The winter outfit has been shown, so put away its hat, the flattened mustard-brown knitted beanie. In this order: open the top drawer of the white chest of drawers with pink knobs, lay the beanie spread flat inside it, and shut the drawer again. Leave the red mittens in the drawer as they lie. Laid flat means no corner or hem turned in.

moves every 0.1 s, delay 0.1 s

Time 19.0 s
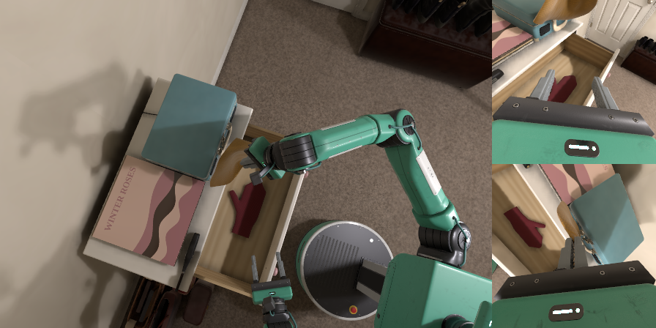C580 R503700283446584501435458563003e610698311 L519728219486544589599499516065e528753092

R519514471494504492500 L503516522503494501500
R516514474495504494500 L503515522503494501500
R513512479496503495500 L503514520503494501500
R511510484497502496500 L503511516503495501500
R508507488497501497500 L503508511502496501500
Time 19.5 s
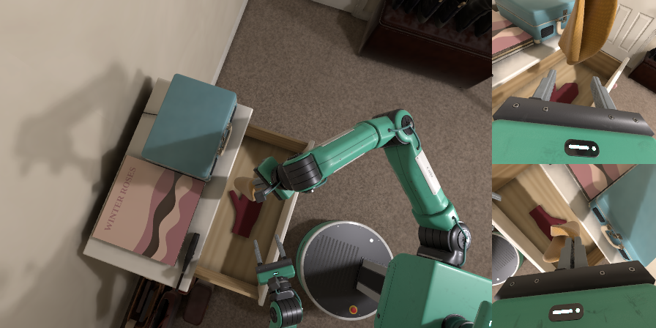C580 R511707271456590497435471570003e609698311 L519736231476539589596500526060e528760101

R505504492 L502505507
R503501496
R502500498
hold
hold
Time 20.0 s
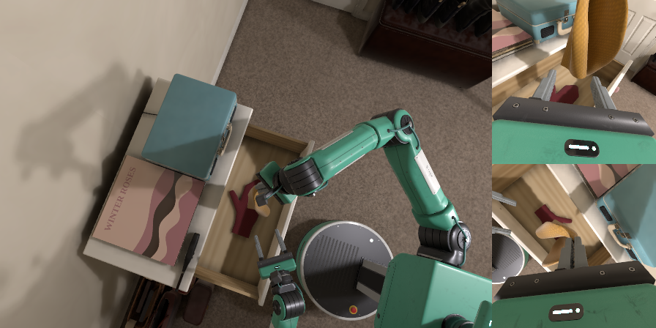C580 R513710268458591495435474571003e609699311 L520739234473538589596500529060e528763104

hold
hold
hold
L502498498
hold
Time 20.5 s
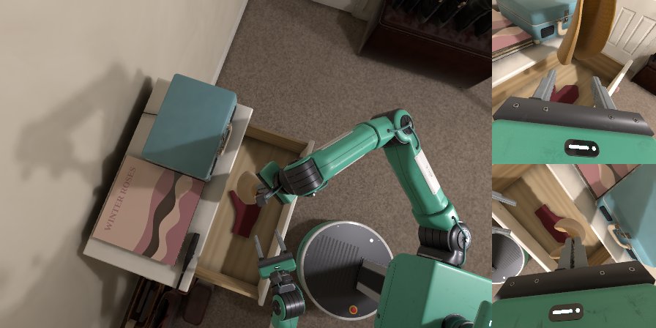C580 R513710268458591495435474571003e609699311 L520739234473538589596500529060e528763104

hold
hold
hold
hold
hold
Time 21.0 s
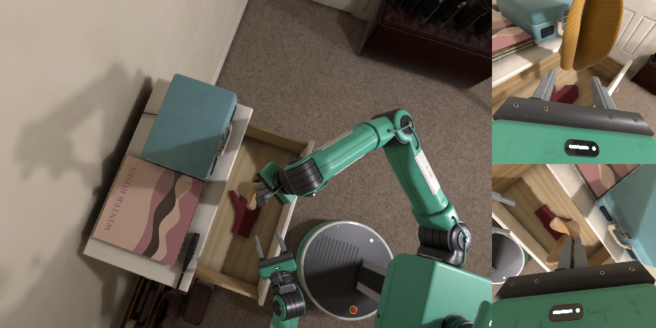C580 R513709268458591495435474571003e609699311 L520738233473538589596500529060e528763104

hold
hold
hold
hold
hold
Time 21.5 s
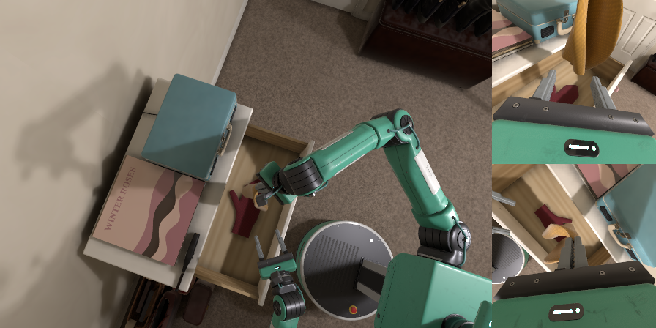C580 R513709268458591495435474571003e609699311 L520738233473538589596500529060e528763104

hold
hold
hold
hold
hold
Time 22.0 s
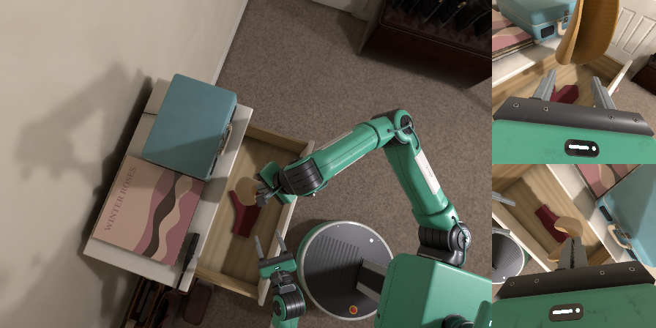C580 R513710268458591495435474571003e609699311 L520738233473538589596500529060e528763104

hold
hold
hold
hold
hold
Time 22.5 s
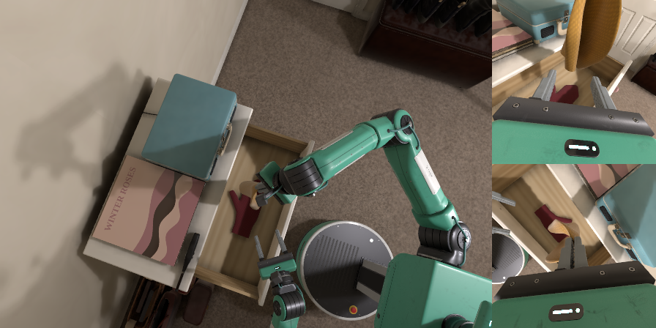C580 R513709268458591495435474571003e609699311 L520738233473538589596500529060e528763104

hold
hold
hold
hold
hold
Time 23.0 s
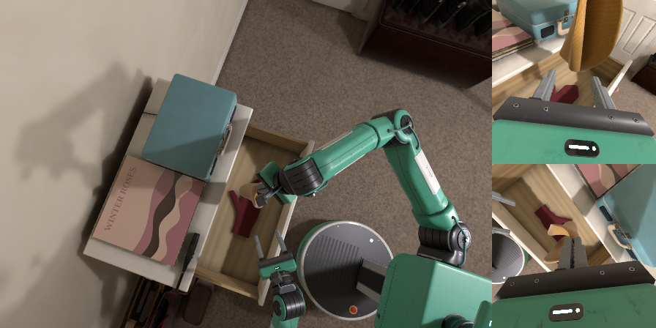C580 R513709268458591495435474571003e609699311 L520738233473538589596500529060e528763104

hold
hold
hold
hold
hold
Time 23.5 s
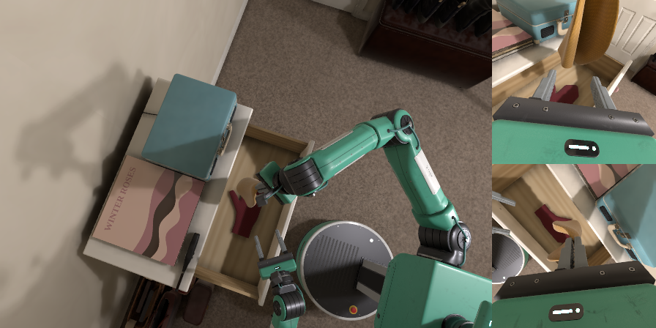C580 R513710268458591495435474571003e609699311 L520738233473538589596500529060e528763104

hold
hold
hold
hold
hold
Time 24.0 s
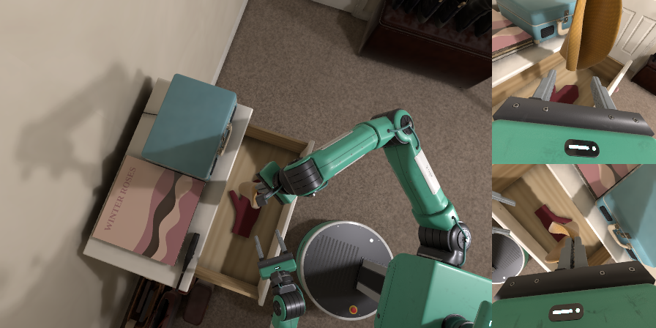C580 R513709268458591495435474571003e609699311 L520738233473538589596500529060e528763104

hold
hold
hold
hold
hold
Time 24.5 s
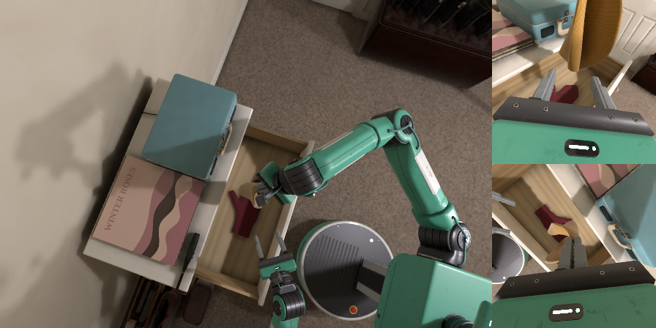C580 R513709268458591495435474571003e609699311 L520738233473538589596500529060e528763104

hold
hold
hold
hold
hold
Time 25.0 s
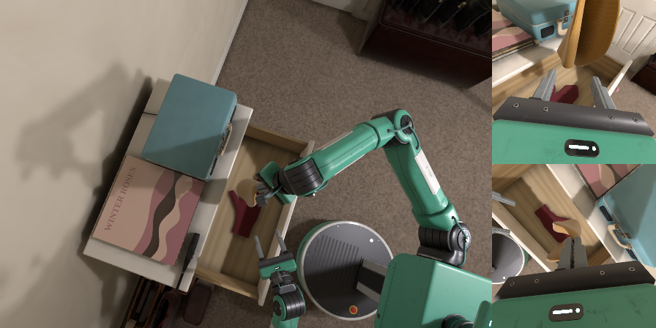C580 R513710268458591495435474571003e609699311 L520738233473538589596500529060e528763104

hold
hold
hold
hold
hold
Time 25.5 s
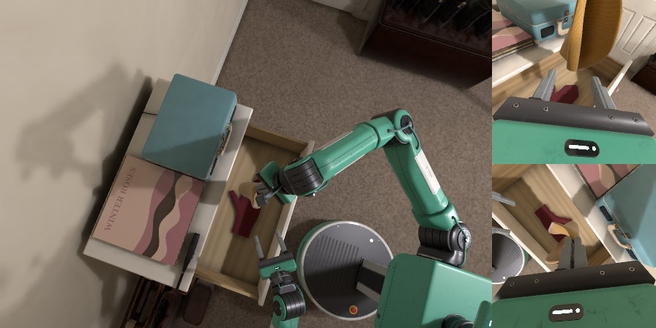C580 R513709268458591495435474571003e609699311 L520738233473538589596500529060e528763104

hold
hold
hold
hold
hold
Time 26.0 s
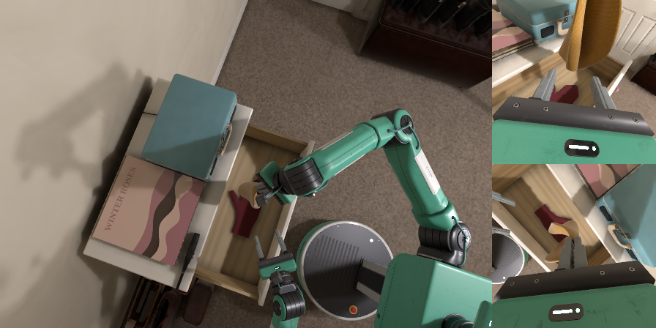C580 R513709268458591495435474571003e609699311 L520738233473538589596500529060e528763104

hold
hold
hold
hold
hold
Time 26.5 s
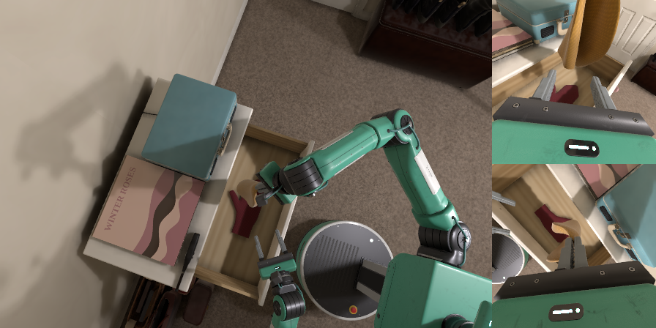C580 R513709268458591495435474571003e609699311 L520738233473538589596500529060e528763104

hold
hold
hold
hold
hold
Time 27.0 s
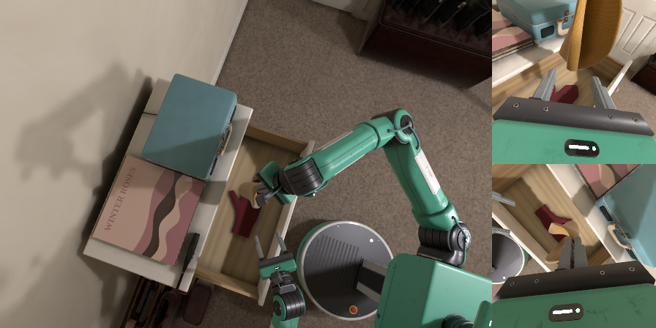C580 R513709268458591495435474571003e609699311 L520738233473538589596500529060e528763104

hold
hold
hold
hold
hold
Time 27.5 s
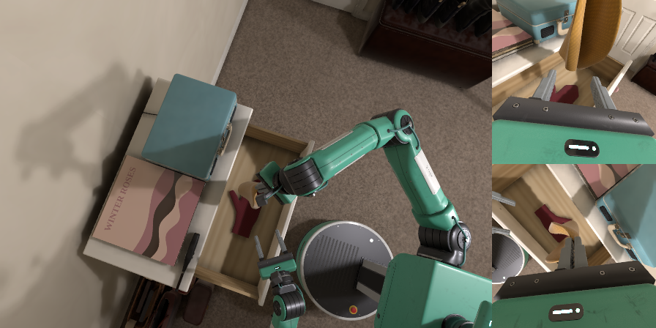C580 R513709268458591495435474571003e609699311 L520738233473538589596500529060e528763104

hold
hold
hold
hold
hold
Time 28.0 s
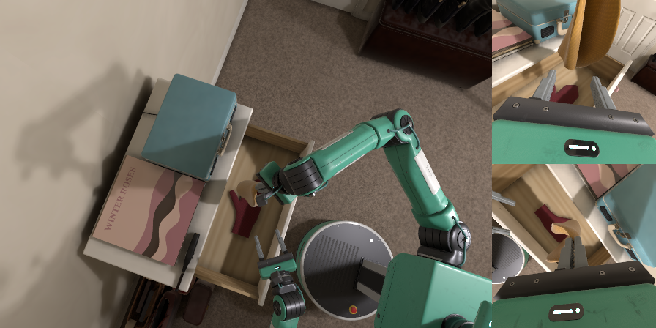C580 R513709268458591495435474571003e609699311 L520738233473538589596500529060e528763104

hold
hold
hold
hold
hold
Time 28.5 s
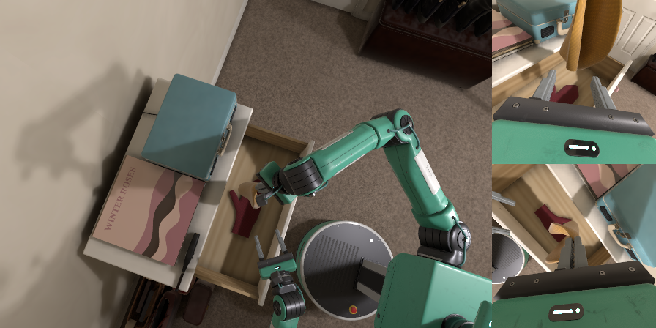C580 R513709268458591495435474571003e609699311 L520738233473538589596500529060e528763104

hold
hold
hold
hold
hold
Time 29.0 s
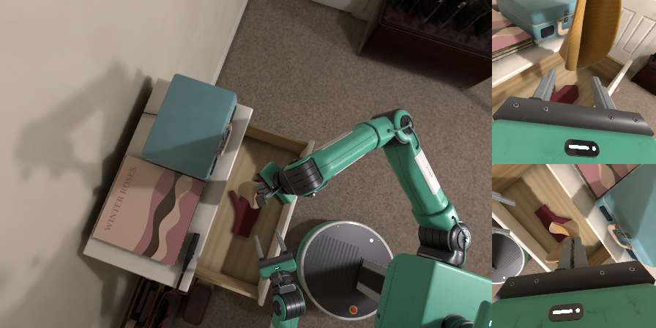C580 R513709268458591495435474571003e609699311 L520738233473538589596500529060e528763104

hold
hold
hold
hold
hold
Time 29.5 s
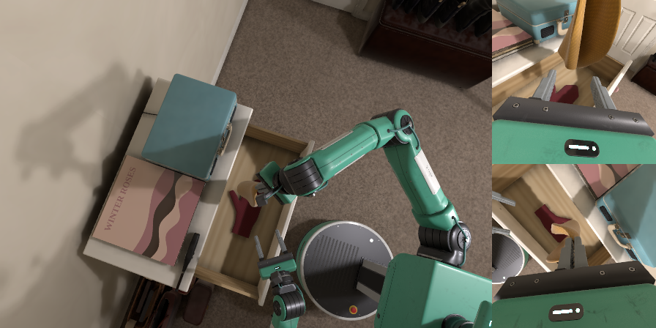C580 R513709268458591495435474571003e609699311 L520738233473538589596500529060e528763104

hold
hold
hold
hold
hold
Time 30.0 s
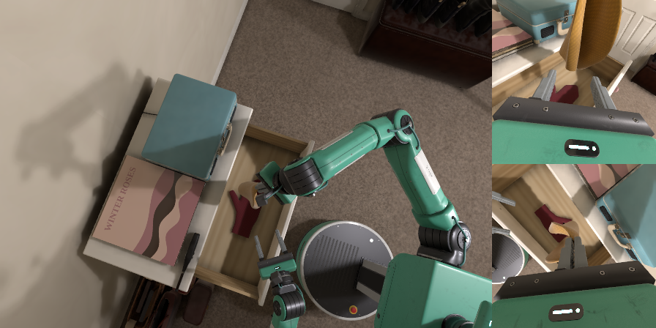C580 R513709268458591495435474571003e609699311 L520738233473538589596500529060e528763104

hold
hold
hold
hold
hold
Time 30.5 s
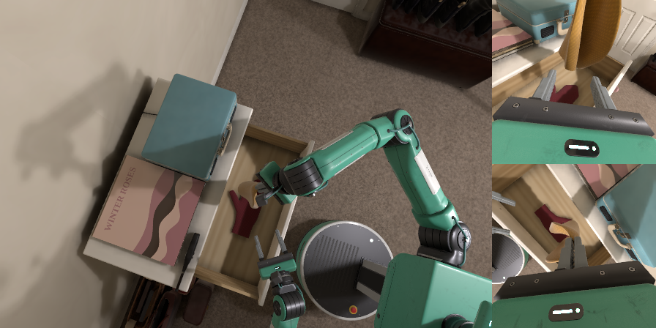C580 R513709268458591495435474571003e609699311 L520738233473538589596500529060e528763104

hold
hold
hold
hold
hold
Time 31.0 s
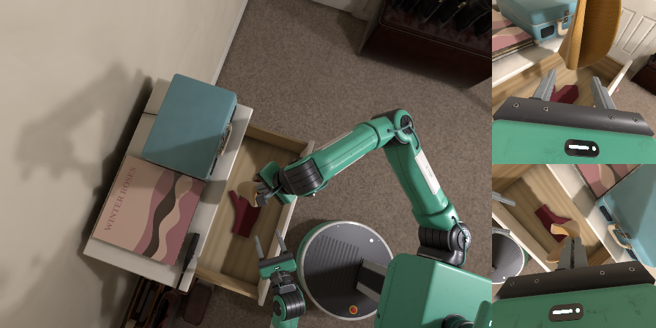C580 R513709268458591495435474571003e609699311 L520738233473538589596500529060e528763104

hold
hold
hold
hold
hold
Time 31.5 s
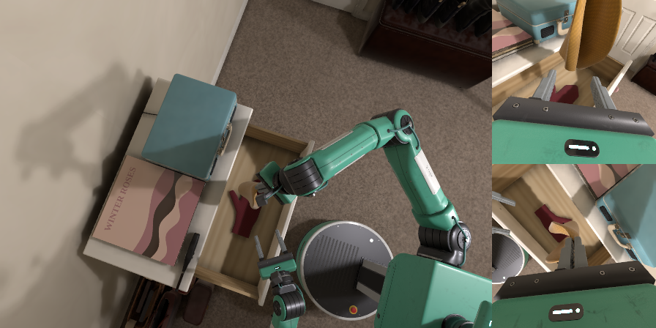C580 R513709268458591495435474571003e609699311 L520738233473538589596500529060e528763104

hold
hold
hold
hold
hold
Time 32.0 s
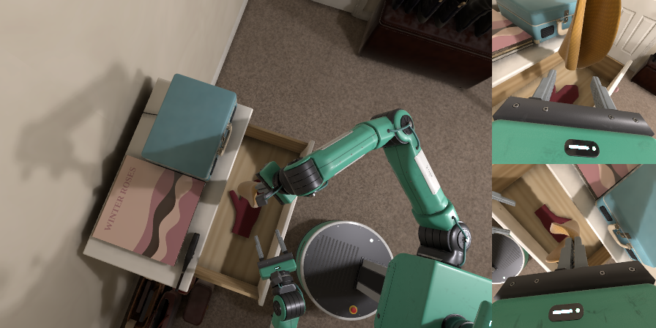C580 R513709268458591495435474571003e609699311 L520738233473538589596500529060e528763104

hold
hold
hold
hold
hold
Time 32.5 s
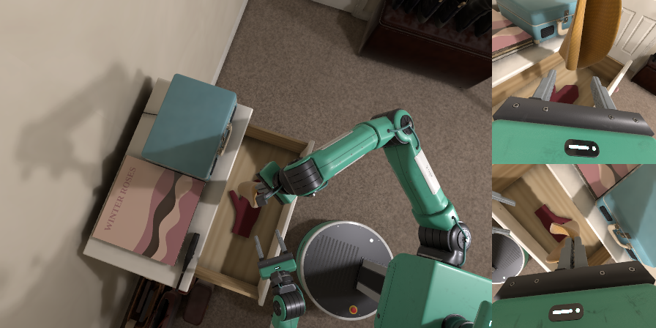C580 R513709268458591495435474571003e609699311 L520738233473538589596500529060e528763104

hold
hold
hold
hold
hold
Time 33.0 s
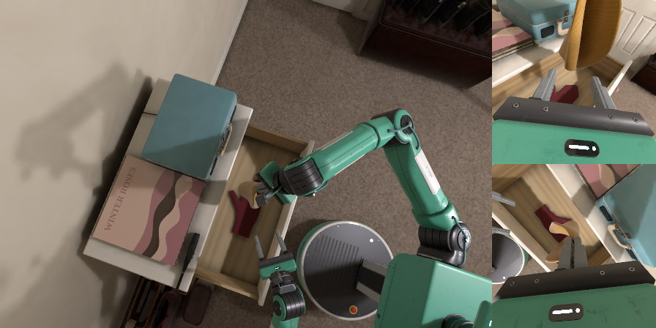C580 R513709268458591495435474571003e609699311 L520738233473538589596500529060e528763104

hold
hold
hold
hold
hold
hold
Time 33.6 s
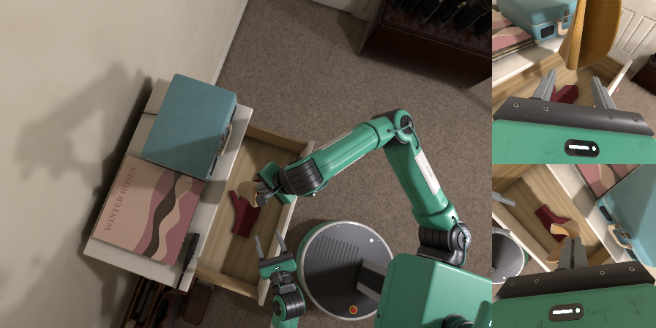C580 R513709268458591495435474571003e609699311 L520738233473538589596500529060e528763104

Le497488493
Le494474486
Le494468486
L501499499e495468487
Le496467488
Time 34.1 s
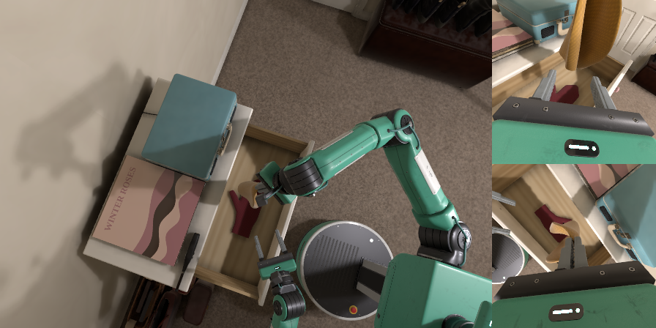C580 R513709268458591495435474571003e609699311 L520738233473538589596500529060e527754100

L500499498e497471490
Le499485495
hold
hold
hold
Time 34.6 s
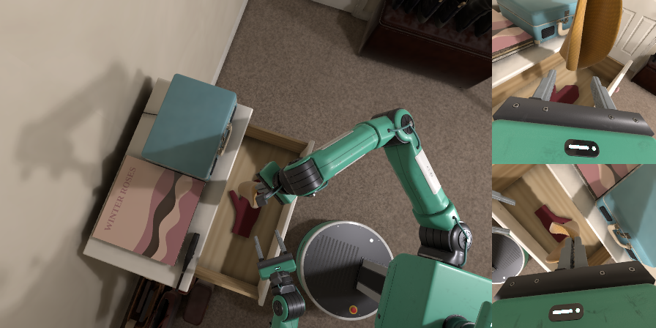C580 R513709268458591495435474571003e609699312 L520738233473538589596500529060e526743096

hold
hold
hold
hold
hold
hold
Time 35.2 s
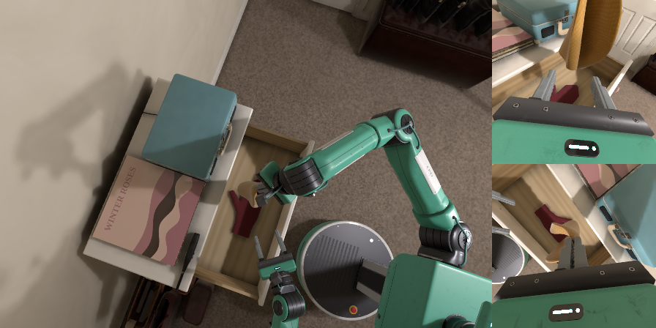C580 R513709268458591495435474571003e609699312 L520738233473538589596500529060e526743096

hold
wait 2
L499501502501501500504
L497503506501503500507
L494507512501507500500
L491510517501511501500
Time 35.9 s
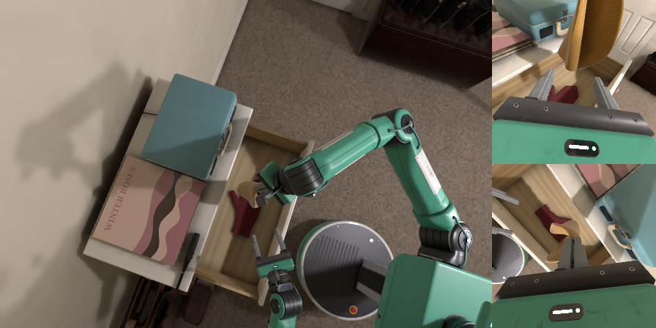C580 R513709268458591495435473571003e609699312 L519739235476537590597500526067e526744096

L489512521501513501500
L488512524502513500503
L490512525502512500500
L492512524502510500500
L495510523501507501500
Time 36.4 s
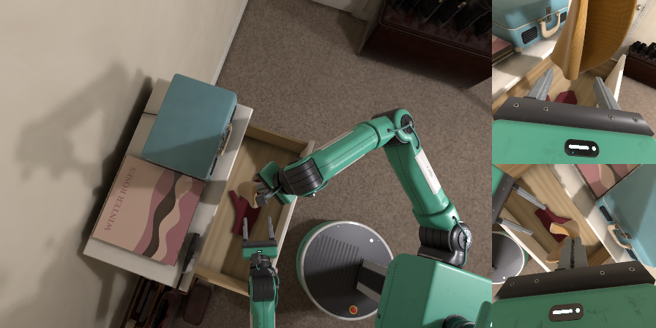C580 R513710268458591495435474571003e609699312 L512746247496535594600500504070e525745104

L498509522500504501500
L501508521e500504523
L502507520500501500500e500502522
L501506518
L501505515
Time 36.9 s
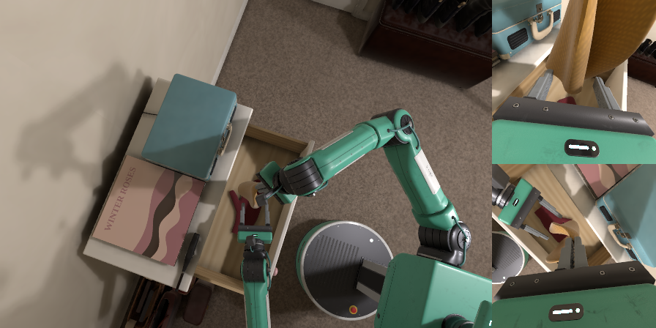C580 R513710268458591495435474571003e609699312 L511751259502534594600500498070e524748115

L502503510
L501501505
L501500502
hold
hold
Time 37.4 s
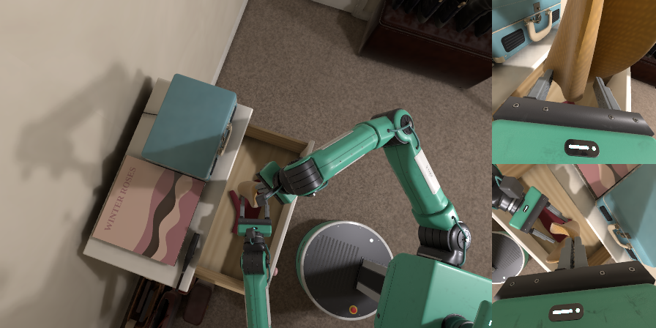C580 R513709268458591495435474571003e609699311 L511753263502534594600500498070e524749121

L501499498500500500460
L501499498500500500460
L501499499500500500460
L501499499500500500460
L502499499500500500490
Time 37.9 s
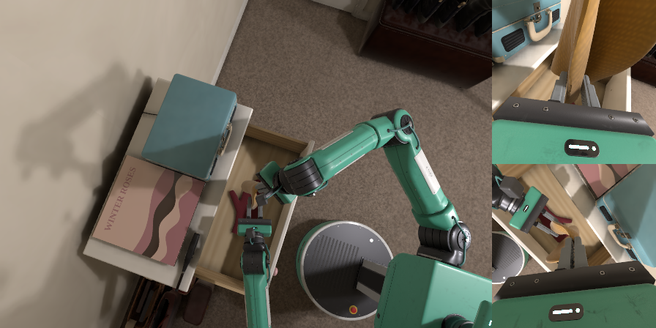C580 R513710268458591495435474571003e609699311 L511753263502535594600500498014e524749121

L501498499501500500495
L501498499
hold
hold
hold
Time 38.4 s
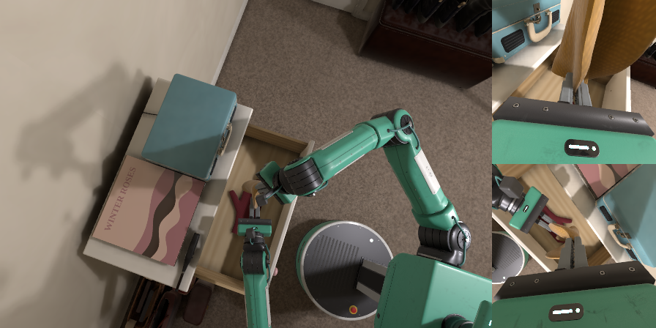C580 R513710268458591495435474571003e609699311 L511753263502534594600500498005e525749121

hold
hold
hold
hold
hold
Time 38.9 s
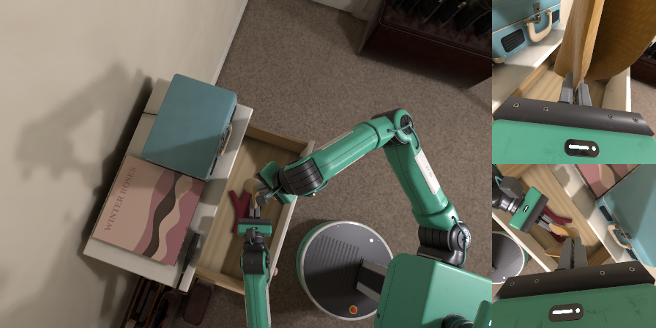C580 R513710268458591495435474571003e609699311 L511753263502534594600500498005e525749121

hold
hold
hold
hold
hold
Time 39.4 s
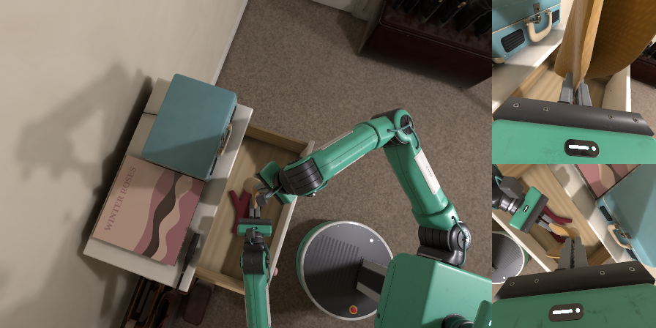C580 R513710268458591495435474571003e609699311 L511753263502534594600500498005e525749121

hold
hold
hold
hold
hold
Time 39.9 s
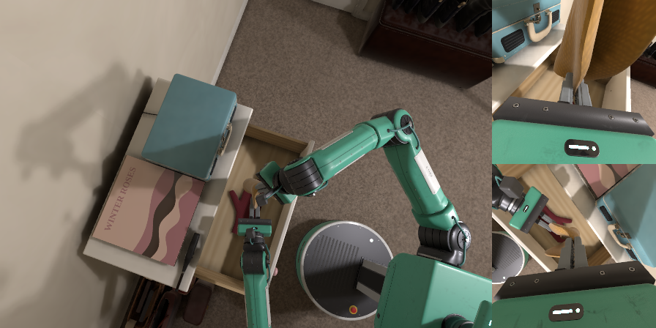C580 R513710268458591495435474571003e609699311 L511753263502534594600500498005e525749121

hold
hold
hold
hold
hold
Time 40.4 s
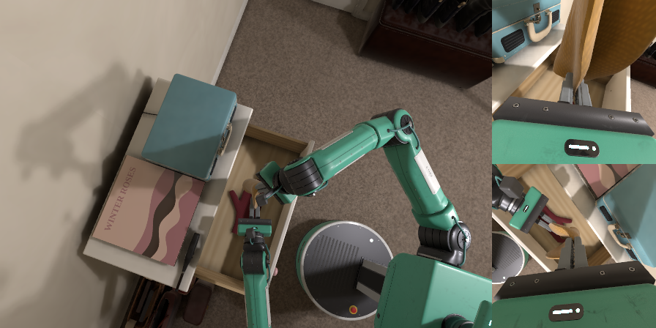C580 R513710268458591495435474571003e609699311 L511753263502534594600500498005e525749121

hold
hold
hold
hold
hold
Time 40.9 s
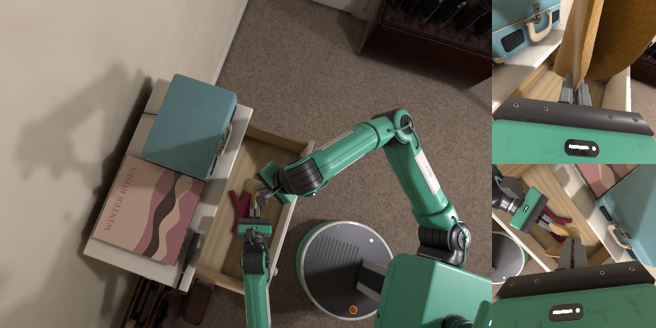C580 R513710268458591495435474571003e609699311 L511753263502534594600500498005e525749121

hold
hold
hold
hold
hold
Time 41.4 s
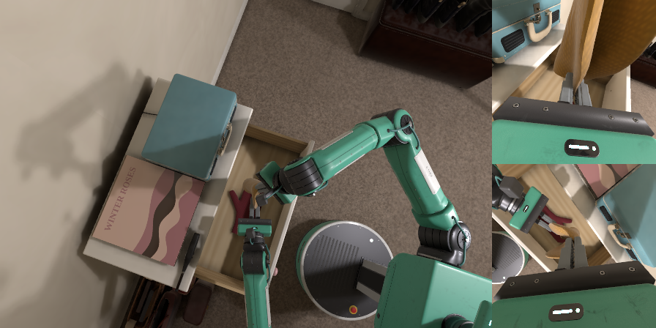C580 R513710268458591495435474571003e609699311 L511753263502534594600500498005e525749121

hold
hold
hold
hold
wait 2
R505502504499497498500 L499500491493502500500
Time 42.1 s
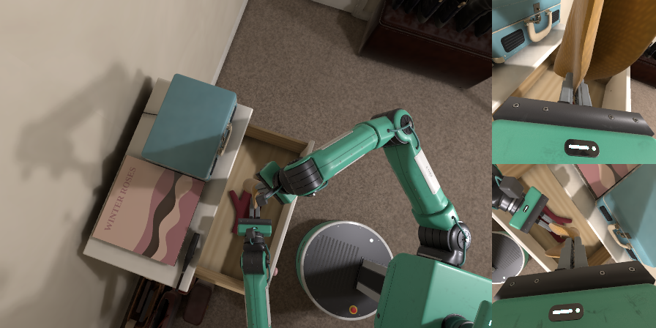C580 R513710268458591495435474571003e609699311 L511753263502534594600500498005e525749121

R508507510498494496500 L498500482486504499500
R512513512498492495500 L500501477482506499500
R514517509499492495500 L503504476482507498500
R516522506499492495500 L505506475482507498500
R517526504498492495500 L505506474483507498500
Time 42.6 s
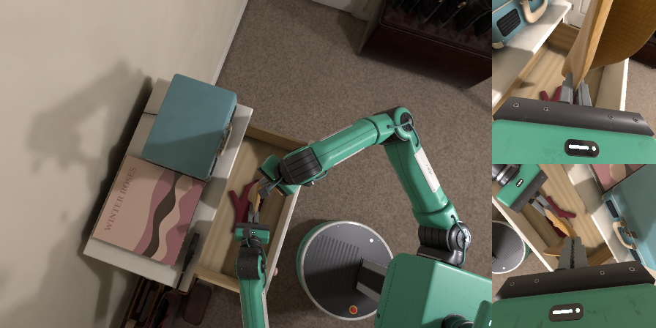C580 R516715273464593490427479565003e612703315 L511754255509554584600497491005e523741119

R517529503498491495500 L506505474483507498500
R517530502499491495500 L507505475483507498500
R516531500499491495500e508515508 L508504477482507499500
R516532499499492495500e507514507 L508503478482506499500
R515533498498492495500e506515506 L508501480482506498500
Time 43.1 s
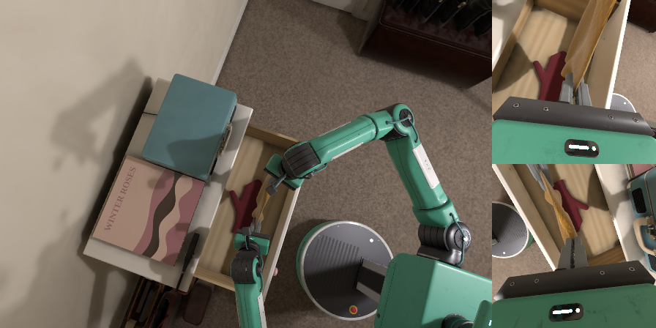C580 R524730275474595483416487553003e617712320 L514757243521576562598489481005e523733120

R515534497498492495500 L508501481483507498500
R514535495499491495500 L509500482483507498500
R514535494499491495500 L509500483483506498500
R513535492499492495500 L510499485482506498500
R513533491499493495500 L510499486484506498500
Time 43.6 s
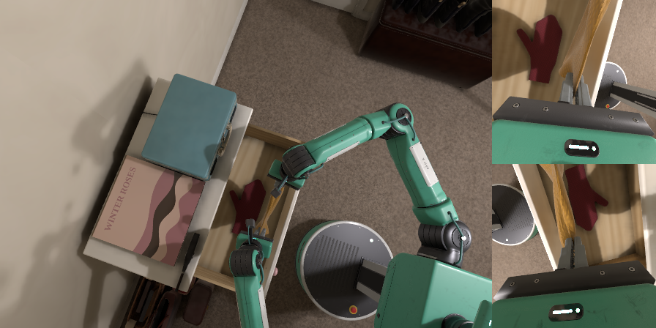C580 R531749274485596477409496540003e621720324 L519758234529590533595478476005e524724126

R511526491500495497500 L510503488490504499500
R510517492 L509508490496502499500
R507510494 L506508491
R505506496 L504506494
hold
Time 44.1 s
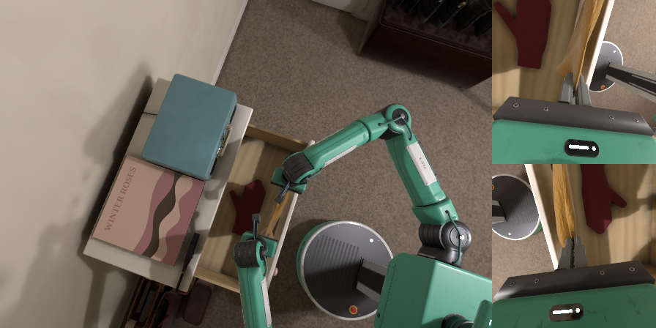C580 R536761270491596475406500534003e623726325 L523761230532593516593472474005e525722130

hold
hold
hold
hold
hold
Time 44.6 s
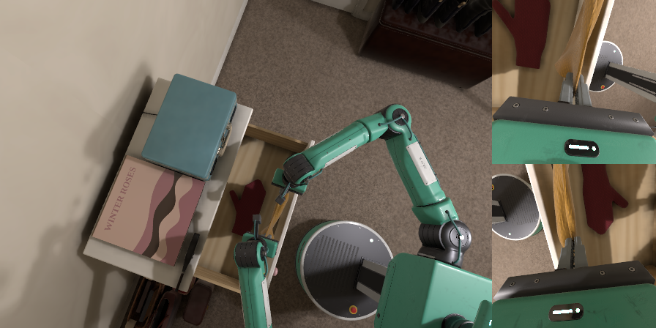C580 R537762270491596475406500534003e623726325 L524762229532593516592472474005e525723130

hold
hold
hold
hold
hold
